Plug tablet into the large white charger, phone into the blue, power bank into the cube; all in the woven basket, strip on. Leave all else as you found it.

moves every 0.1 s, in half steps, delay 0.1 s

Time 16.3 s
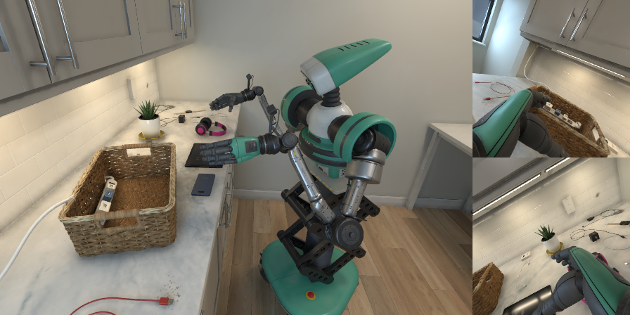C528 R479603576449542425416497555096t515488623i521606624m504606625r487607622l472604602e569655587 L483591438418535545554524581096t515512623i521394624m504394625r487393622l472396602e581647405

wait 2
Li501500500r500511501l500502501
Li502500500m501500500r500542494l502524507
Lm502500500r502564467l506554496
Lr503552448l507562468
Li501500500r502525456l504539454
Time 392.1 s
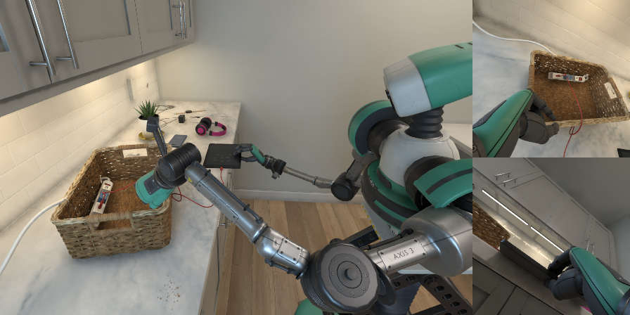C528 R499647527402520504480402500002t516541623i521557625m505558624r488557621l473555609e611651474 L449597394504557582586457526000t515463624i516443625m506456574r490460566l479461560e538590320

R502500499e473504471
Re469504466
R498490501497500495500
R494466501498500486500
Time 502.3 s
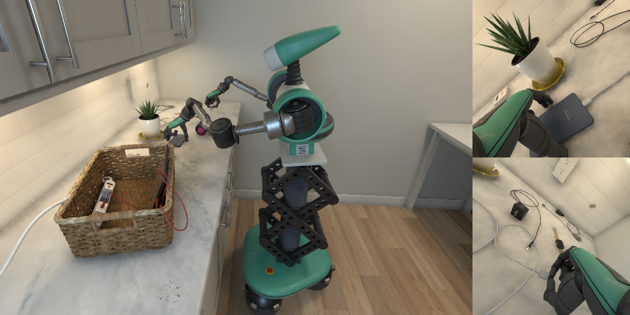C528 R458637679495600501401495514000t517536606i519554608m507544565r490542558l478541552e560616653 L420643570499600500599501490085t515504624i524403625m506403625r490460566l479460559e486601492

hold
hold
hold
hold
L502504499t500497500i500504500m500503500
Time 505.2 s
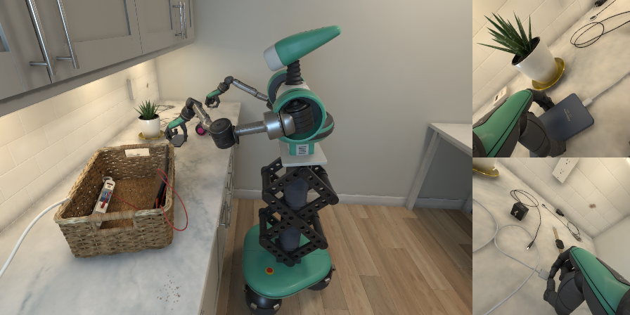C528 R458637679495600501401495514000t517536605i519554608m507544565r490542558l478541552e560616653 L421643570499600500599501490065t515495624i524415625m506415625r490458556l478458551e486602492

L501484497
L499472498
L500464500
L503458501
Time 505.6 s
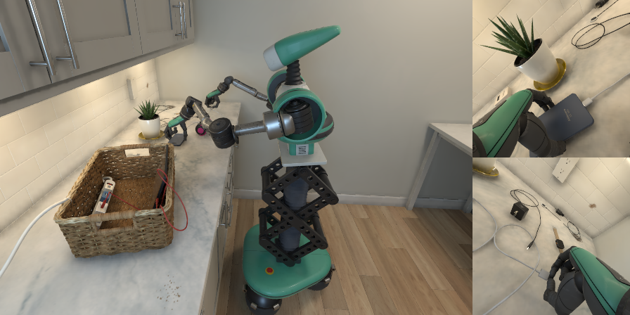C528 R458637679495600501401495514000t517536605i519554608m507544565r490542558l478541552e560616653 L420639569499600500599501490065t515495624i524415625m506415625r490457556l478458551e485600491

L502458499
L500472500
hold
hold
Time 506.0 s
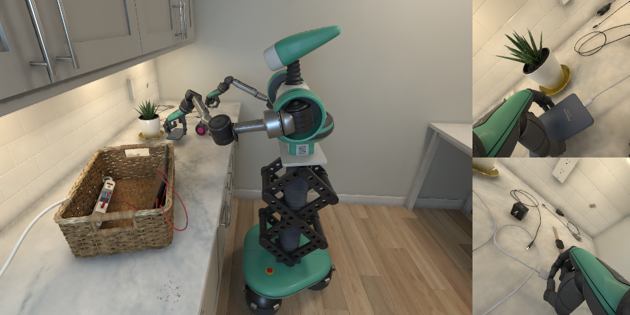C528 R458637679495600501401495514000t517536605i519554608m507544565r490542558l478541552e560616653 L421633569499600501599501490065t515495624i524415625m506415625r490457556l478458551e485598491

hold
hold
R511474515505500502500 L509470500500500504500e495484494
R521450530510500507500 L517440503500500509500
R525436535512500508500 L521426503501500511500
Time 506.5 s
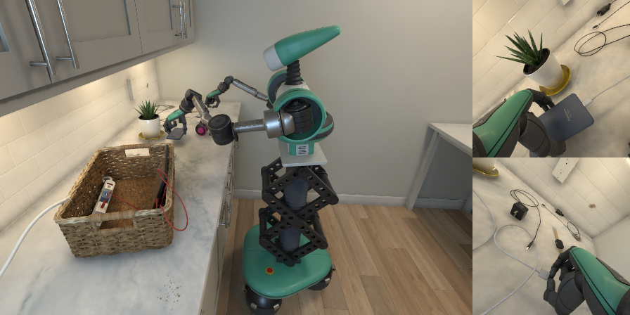C528 R459636680495600502401494514000t517536605i519554608m507544565r490542558l478541552e561616653 L421631569498600500599502490065t515495624i524415625m506415625r490457556l478458551e484597491

R523434531512500508500 L522428505501500511500
R515430524513498509500 L520430506501500513500
R510428517513498509500 L519430509502500514500
R506426513513498509500 L519430509500500515500
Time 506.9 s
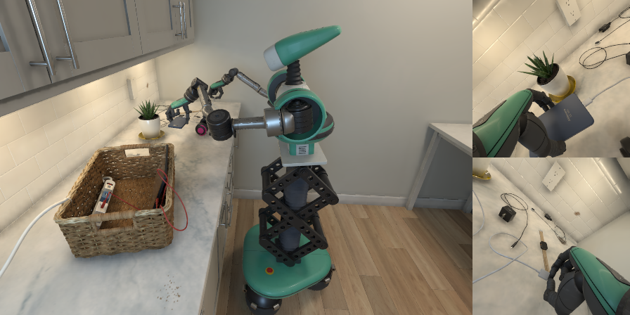C528 R463622687488599511402487513000t517536605i519554608m507544565r490542558l478541552e562614654 L425616571489599501599511490065t515495624i524415625m506415625r490457556l478458551e483592490

R504424509514498511500 L520428510500500515500e496466506
R503424505512498512500 L523430511500500515500e497464503
R501426506512498512500 L520430510500500515500
R501426506512498512500 L520430510500500515500t501473497m500512498
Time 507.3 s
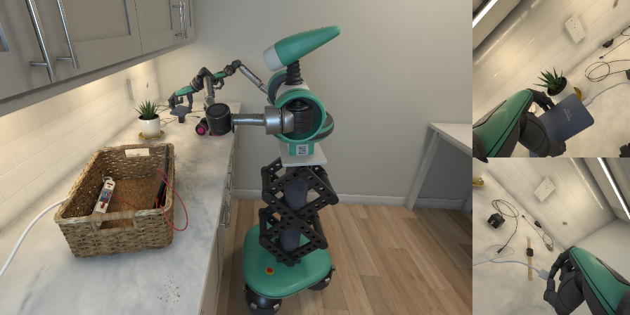C528 R463604690479595521403477509000t517536605i519554608m507544565r490542558l478541552e561609656 L429599573477597502597523490065t515495624i524415625m506415625r490457556l478458551e483584491

R501430506512498512500 L518434509502500514500
R502454504 L511458506502500510500
L505484502
hold
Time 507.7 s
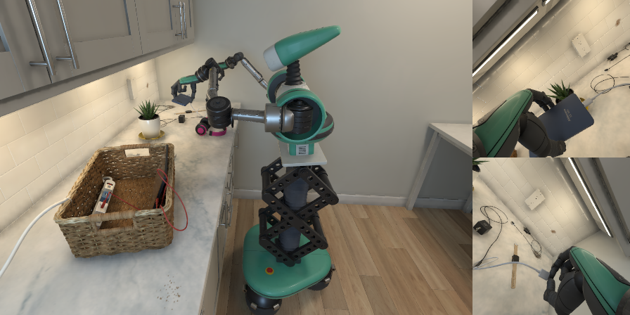C528 R463592691473592527405470506000t517536605i519554608m507544565r490542558l478541552e561606658 L432588575469595503594531490065t515495624i524415625m506415625r490457556l478458551e483580492

hold
hold
hold
hold
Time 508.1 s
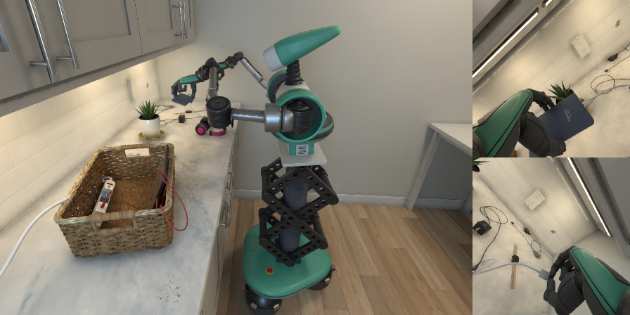C528 R463592692473592527405470506000t517536605i519554608m507544565r490542558l478541552e561606658 L432588575469595503594532490065t515495624i524415625m506415625r490457556l478458551e483580492

hold
hold
R500478496495500504500 L512468501501500511500
R502456490490498507500 L522438501500500520500
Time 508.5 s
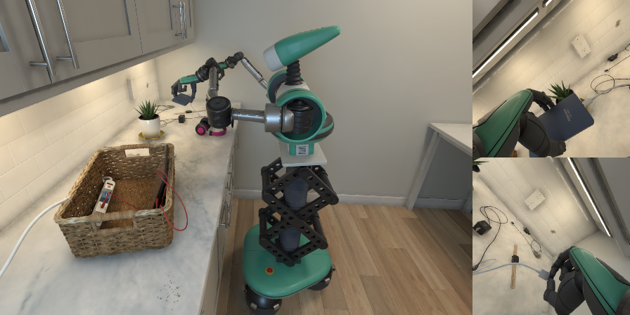C528 R463592691473592527405470506000t517536605i519554608m507544565r490542558l478541552e560606658 L432588575468595503594532491065t515495624i524415625m506415625r490457556l478458551e483580492

R504444489486498509500 L529422502502500523500e502462499
R504446489486500509500 L529424502502500523500
R501446488486500509500 L528424503502500523500
R501448488486498509500 L526426503502500523500e505456497
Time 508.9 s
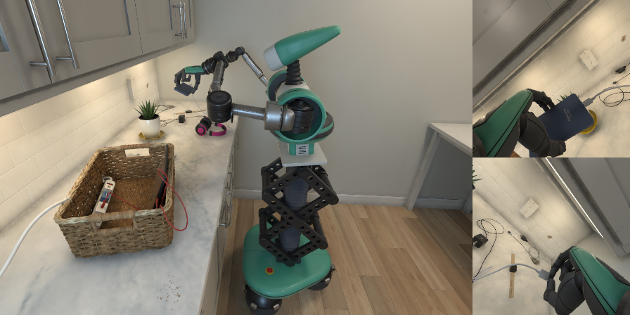C528 R463581689467593518407465509000t517536605i519554608m507544565r490542558l478541552e559600660 L437572575452588504587548491065t515495624i524415625m506415625r490457556l478458551e483572492

R502448490487498510500 L526426503502500523500e509440496
R502448490487498510500 L527428501502500523500e510446498
R501446488486498509500 L527426501502500523500e509458500
R502452490486500509500 L525432502501500522500e511464504
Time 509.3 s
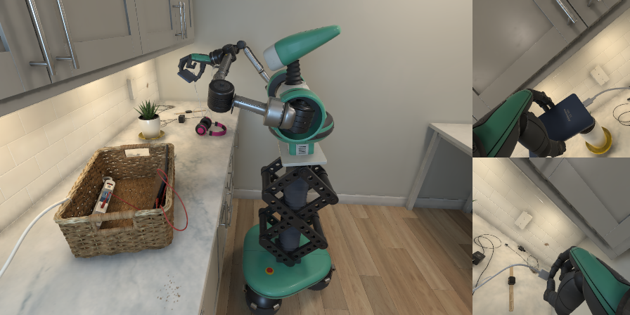C528 R462570687460591508409460512000t517536605i519554608m507544565r490542558l478541552e558594661 L442556576438578505578562492065t515495624i524415625m506415625r490457556l478458551e485561491

R501470493492500506500 L516456501502500514500e507478506
R501488497
L500498500500500500500
hold
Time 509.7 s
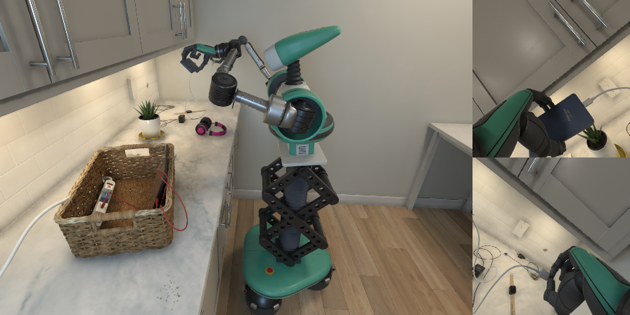C528 R462565685458591504410458514000t517536605i519554608m507544565r490542558l478541552e558592661 L444548577431573506572569492065t515495624i524415625m506415625r490457556l478458551e486559492

hold
hold
hold
hold
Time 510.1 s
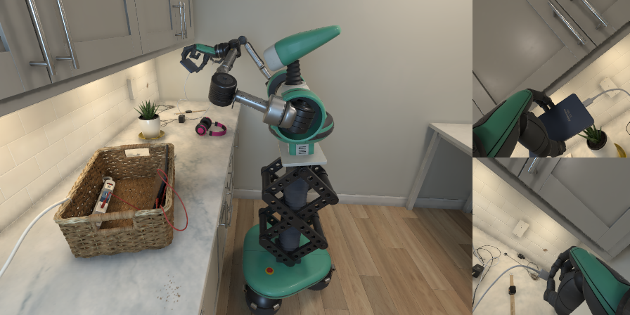C528 R462565685458590504411458514000t517536605i519554608m507544565r490542558l478541552e558592661 L444548577432573505572569492065t515495624i524415625m506415625r490457556l478458551e486559492

hold
hold
hold
hold
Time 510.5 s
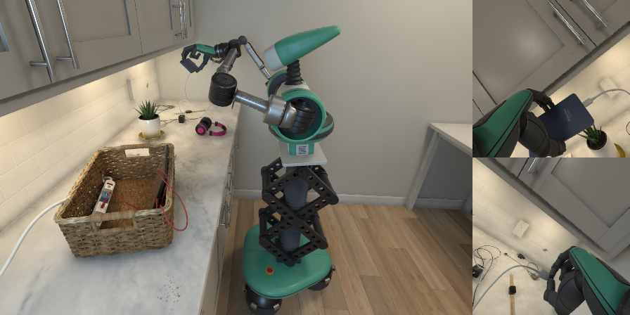C528 R462565685458590504410458514000t517536605i519554608m507544565r490542558l478541552e558592661 L444548577432573505572569492065t515495624i524415625m506415625r490457556l478458551e486559492

hold
hold
hold
hold
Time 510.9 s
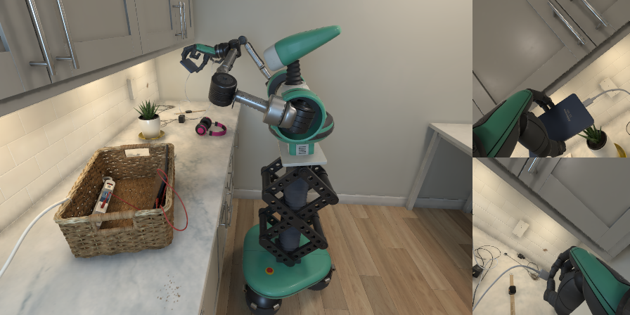C528 R462565685458591504410458514000t517536605i519554608m507544565r490542558l478541552e558592661 L444548577432573505572569492065t515495624i524415625m506415625r490457556l478458551e486559492

hold
hold
hold
R522488501 L516492488500500504500
R546478499498500501500 L531486477502500508500
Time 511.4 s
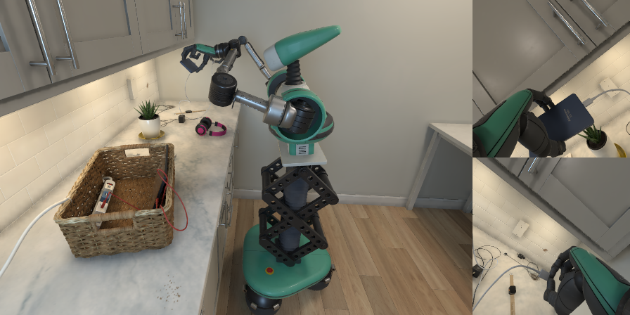C528 R464564686458590504411457514000t517536605i519554608m507544565r490542558l478541552e558592661 L445548576431572505572569492065t515495624i524415625m506415625r490457556l478458551e486559491

R556474496497500503500 L538480472502500508500
R556472496t501503499m500500501r500499501l501499501 L538480472500500509500e504478476
R555474499498500501500m500500502 L536482472500500509500e509464467
R555474499496500502500r500499502l501499502 L534484473501500506500e513458465
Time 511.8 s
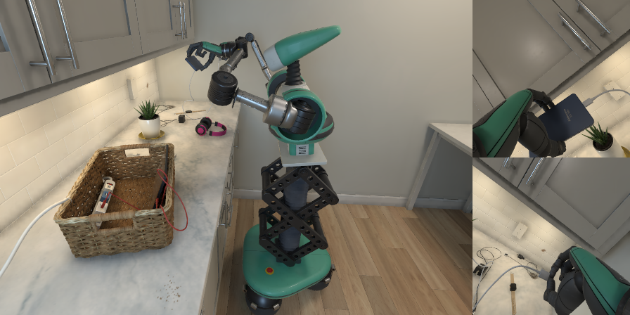C528 R474559685456590503411456514000t517536605i519554608m507544565r490542558l478541553e558595661 L452545571427568506567574492065t515495624i524415625m506415625r490457556l478458551e486557487

R555472499m500500502 L534482473501500506500e515458471
R552476498498500501500m500500502 L534482473501498506500e515464475
R532486498 L523488483500498504500e512474483
R511494499m499500500
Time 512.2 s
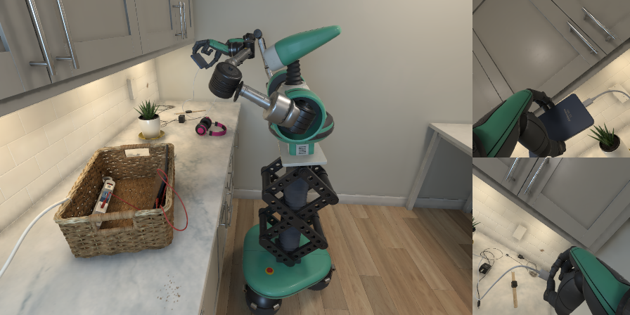C528 R485554685454589501412455515000t517536605i519554608m507544568r490541560l479540555e558596661 L459541565423564506563577493065t515495624i524415625m506415625r490457556l478458551e489547480

Rm500500499r500500499l500500499
hold
Rm500500499r500501499l500501499
hold
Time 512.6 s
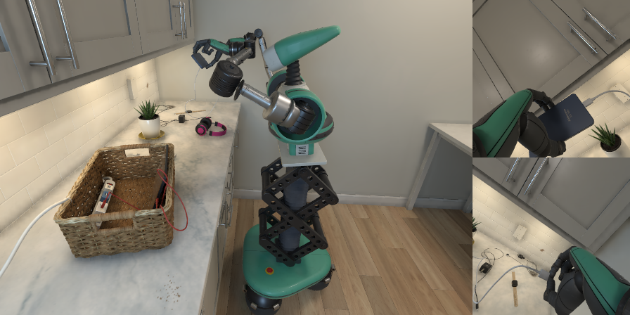C528 R485554685455589501412455515000t517536605i519554609m507544567r490541559l479540554e558595661 L459541565423564506563577493065t515495624i524415625m506415625r490457556l478458551e490547480

L504498498
R502498499 L504498498
R502498499
hold
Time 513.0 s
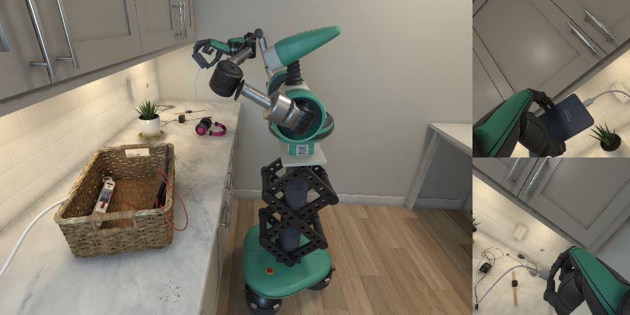C528 R485554685455589501412455515000t517536605i519554609m506544567r490542559l479541553e558595661 L459541565423564506563577493065t515495624i524415625m506415625r490457556l478458551e490547480

hold
hold
hold
hold
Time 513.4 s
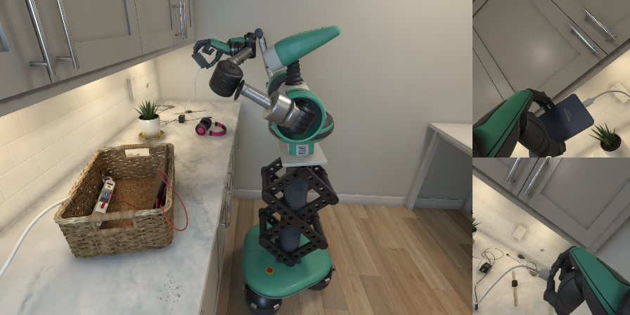C528 R485553685455589501412455515000t517536605i519554609m506544567r490542559l479541553e558595661 L459541565423564506563577493065t515495624i524415625m506415625r490457556l478458551e490547480

R497530517502500495500 L497502503
R493562536503500488500e505522496 L494506507499500498500e503492501
R491580546504500485500 L492508510500500496500e507486501
R491578546506500484500 L493506510e507486501
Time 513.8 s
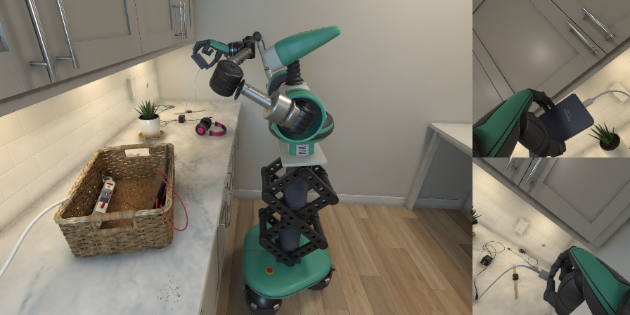C528 R484564691461592503409461514000t517536605i519554609m506544567r490542559l479541553e559599660 L458542566424565506565576493065t515495624i524415625m506415625r490457556l478458551e490545481

R492578544506500484500 L495506509498500496500e507488501
R491576542504500485500 L494506507e507488501
R490578540502500486500 L493506508500500496500e505490502
R489578538502500486500 L493506508e505490502
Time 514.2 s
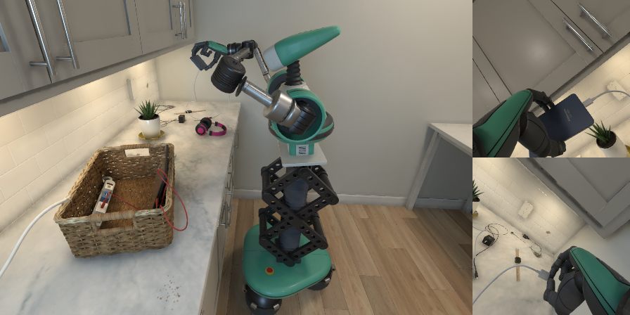C528 R483581700471596505405471513000t517536605i519554609m506544567r490542559l479541553e559603659 L457544568426567505566574493065t515495624i524415625m506415625r490457556l478458551e492543481

R489582534501500488500 L493506508501500497500e503494503
R488582532499500489500 L493506508501500497500
R488582532498502490500 L493506508500500496500
R487584530498502490500 L493508508
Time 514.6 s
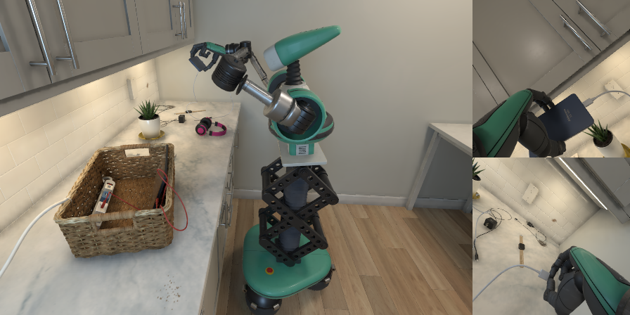C528 R481599707480598504403479513000t517536605i519554609m506544567r490542559l479541553e560607657 L455546570428569505568573493065t515495624i524415625m506415625r490457556l478458551e492543482

R488584527498500490500 L493506510499500498500
R488584527498500490500 L495506509499500498500
R488584526497500493500 L494506507500502496500
R489584523497500493500l500499501 L493506508
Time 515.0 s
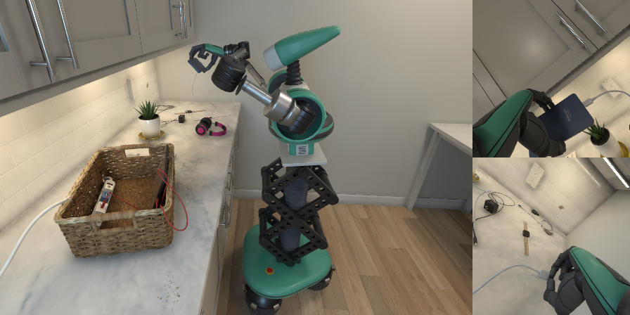C528 R479618713487599502402487514000t517536605i519554609m506544567r490542559l479541553e559609656 L453547572429570505570571492065t515495624i524415625m506415625r490457556l478458551e491544484

R489586518498500492500m500500501r500499501 L493504508501500497500
R490586516500502491500 L493506508
R490588511499502494500m500500502r500499502l501500501 L493506508498500496500
R491582509499500494500 L494506507
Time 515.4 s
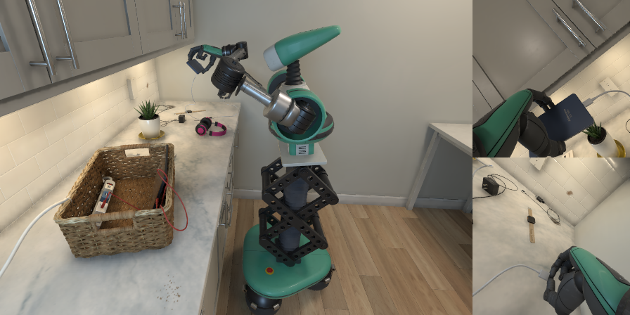C528 R477637716493600501401493514000t517536605i519554609m506544568r490541560l478540554e557612655 L452549574431572505571570492065t515495624i524415625m506415625r490457556l478458551e491545486

R495552504 L498502505501500497500
R498516501
hold
Rm500500499r499500499 L501498497
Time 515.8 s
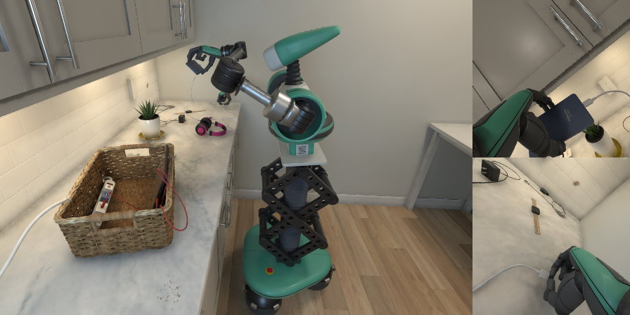C528 R476643717495600501401495514000t517536605i519554609m506544568r490541561l479540555e556613654 L451550575432573505572569492065t515495624i524415625m506415625r490457556l478458551e491545486

Rr499501498l500500499
Rm500500498
R500500500
R500500500 L500500500
hold
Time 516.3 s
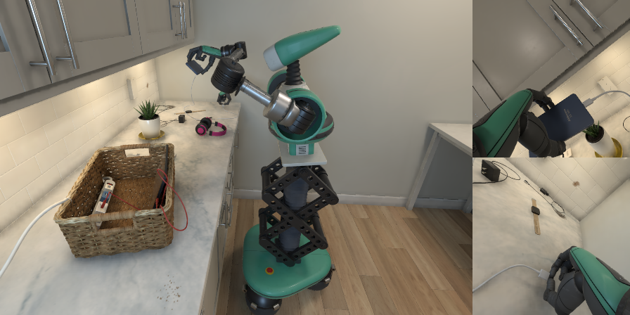C528 R476643717495600501401495514000t517536605i519554609m506544567r490542559l479540554e556613654 L451550575432573505572569492065t515495624i524415625m506415625r490457556l478458551e491545486

L499498498
hold
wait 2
R481502498500498500500
R461504496500494500500
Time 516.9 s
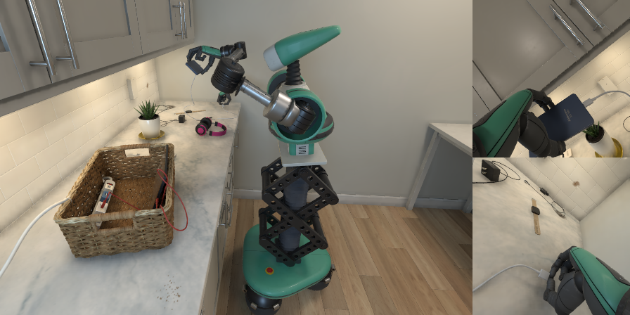C528 R476644717495600501401495514000t517536605i519554609m506544566r490542559l479540554e554612654 L451550575432573505572569492065t515495624i524415625m506415625r490457556l478458551e491545486

R453504498500492500500
R454506497500494500500t500503499i501495497r500500499l500501499
R463516497500496500500
R474524497501496502500
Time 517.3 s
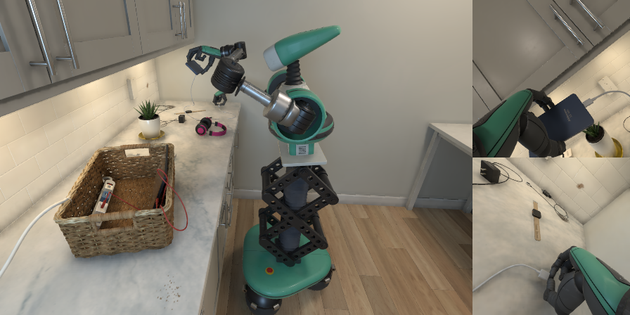C528 R466645716495600500401495509000t517536605i519554609m506544566r490542559l478541554e546609655 L451550575432573505572569492065t515495624i524415625m506415625r490457556l478458551e491545486

R487518500
R496510500
hold
Ri501496497
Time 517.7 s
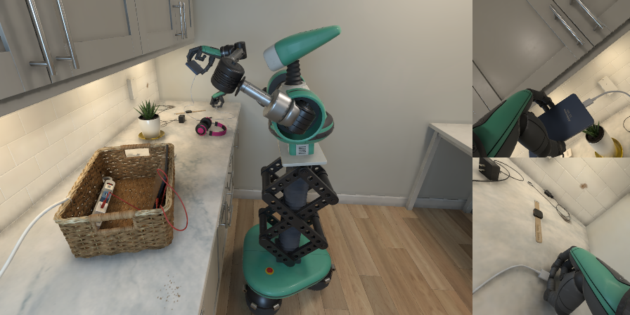C528 R463648716494600500400494508000t517536605i519554609m506544566r490542559l478541553e544609654 L451550575431573505572569492065t515495624i524415625m506415625r490457556l478458551e491545486

Rt501503500i501495497
Rr500500501l501499501
Rm500500501
Rt501500500i500500498m500500502r500500502l500500502
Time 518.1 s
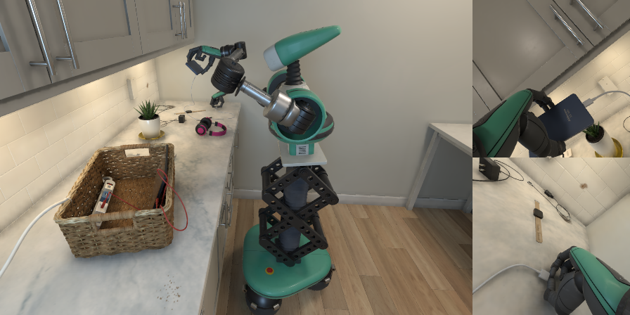C528 R463648716494600501400494508000t517536605i520554609m506544566r490542559l478541554e544609654 L451550575432573505572569492065t515495624i524415625m506415625r490457556l478458551e491545486

Rt500495502i498507499m500500505r500500503l500499504
Rt500491501i498512499m500500506r500500504
Rt500490502i498512500m500500502l501499504
Rm500500502r500500502
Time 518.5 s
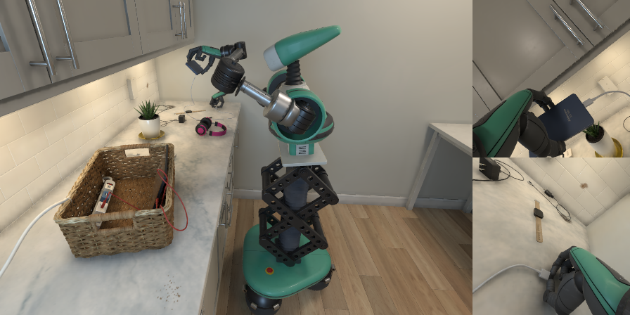C528 R463649716494600500400494507004t517532606i518560608m506543571r490541562l478540557e544609654 L451550575432573505572569492065t515495624i524415625m506415625r490457556l478458551e491545486

Rt500498500m500500502r500500502 L502498499
hold
Rr500499501
Rr500499501
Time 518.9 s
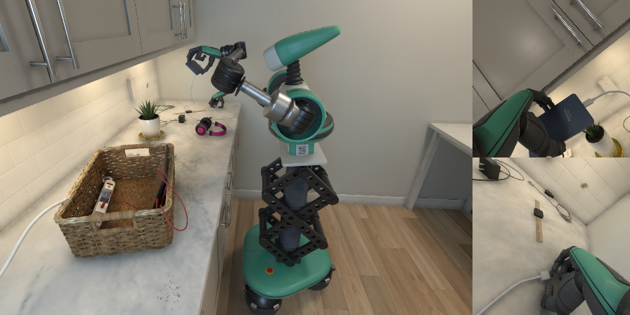C528 R463649716494600500400494508014t517527606i517568608m506543574r490541565l479539559e544609654 L451550575432573505572569492065t515495624i524415625m506415625r490457556l478458551e491545486

hold
hold
hold
hold
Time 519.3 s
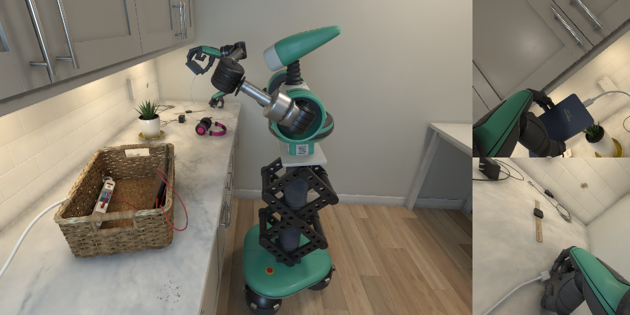C528 R463649716494600500400494508014t517527606i517568608m506543574r490540566l479539559e544609654 L451550575432573505572569492065t515495624i524415625m506415625r490457556l478458551e491545486

R501460493500502500500
R504420485500504500500
R507406464500510500500
R511418442499518498500
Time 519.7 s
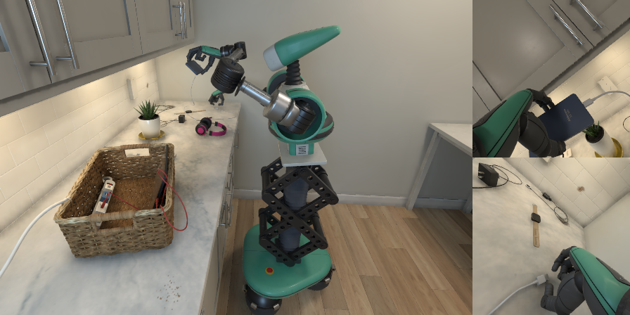C528 R463641715494600501401494509014t517527606i517568608m506543574r490540566l479539559e546608655 L451550575432573505572569492065t515495624i524415625m506415625r490457556l478458551e491545486

R513430428499524498500
R512438422500526500500
R511448415498528501500
R511458409497530499500
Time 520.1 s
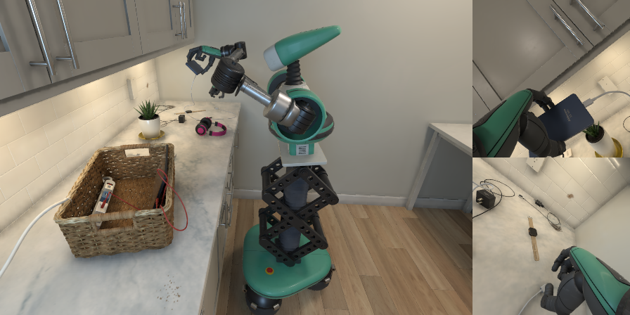C528 R466624699495600503404494527014t517527606i517568608m506543574r490540566l479539559e557614654 L451550575432573505572569492065t515495624i524415625m506415625r490457556l478458551e491545486

R509468405497532499500
R507476402497532499500
R507482402497534499500
R505488407499532498500
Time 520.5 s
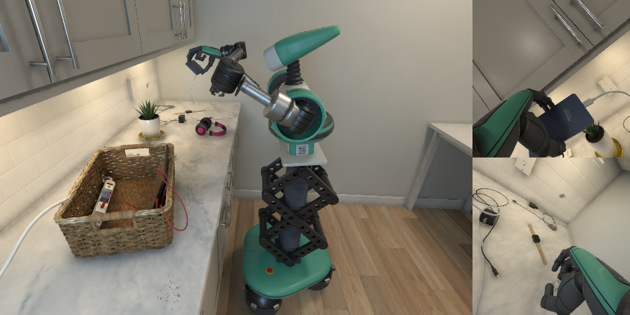C528 R468617679495600503413494549014t517527606i517568608m506543574r490540566l479539559e559618652 L451550575432573505572569492065t515495624i524415625m506415625r490457556l478458551e491545486

R503494441500520500500
R501496478
R501500497497500499500
hold
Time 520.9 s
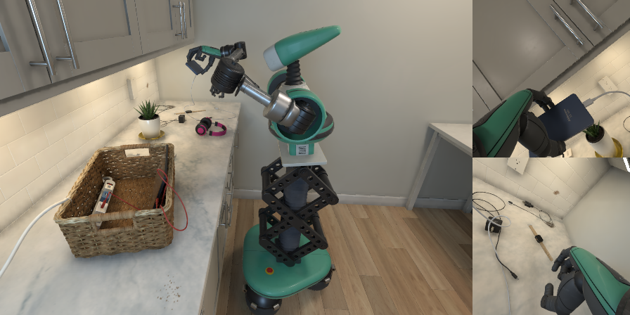C528 R468616668495600504420494559014t517527606i517568608m506543574r490540566l479539559e559618651 L451550574432573505572569492065t515495624i524415625m506415625r490457556l478458551e491545486

R497506499499502498500t500503500i500497500
R483532486500510500500t500502500i500498499
R465560472500520500500t501505499i501495498m500500498r500500498l500500499e494506496
R458576467500526500500t500501500i500499500m500500501r500500501l500500501
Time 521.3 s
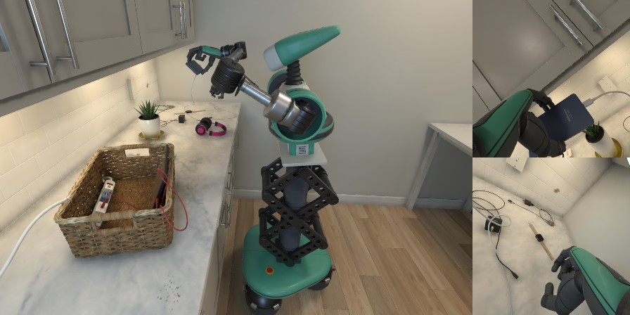C528 R466621667496600503423495563011t517529606i517566608m506543574r490540566l479539559e558619651 L451550575431573505572569492065t515495624i524415625m506415625r490457556l478458551e491545486

R459576468500526500500t500502499i500496499m500500499r500500499l500500499
R466572474498522501500t500499501i500500501m500500501r500500501l500500501
R478566481501514502500t500501499i500498499l501500500
R489558490501508502500t501505498i501494498m500500498r500500498l500500498
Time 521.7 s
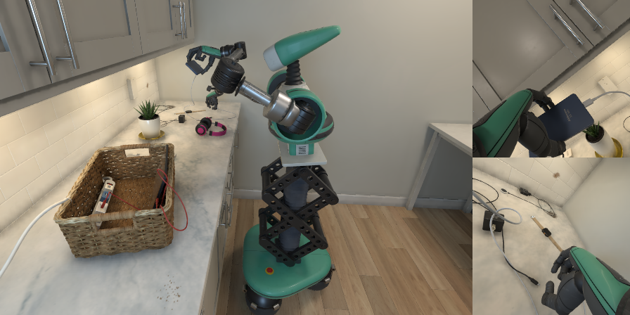C528 R459635661497600504433495574007t517531606i518563607m506543573r490540565l478539559e555621649 L451550575432573505572569492065t515495624i524415625m506415625r490457556l478458551e491545486

R497550497t500500501i500500501m500500501r500500501l501500500
R500536500t500499501i500502501r500500501l500500501
R502524499
R502516499
